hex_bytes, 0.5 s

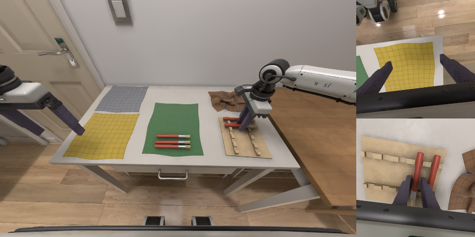R 293 432 347, 1 100 0, 7 0 100, 26. L -393 319 232, 0 100 0, -100 0 0, 128. Base. Head 0 48. Camera 1261, 0 74 67, 100 0 0

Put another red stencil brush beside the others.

7FE800804800800800E8C800800800800800800000800800800800800
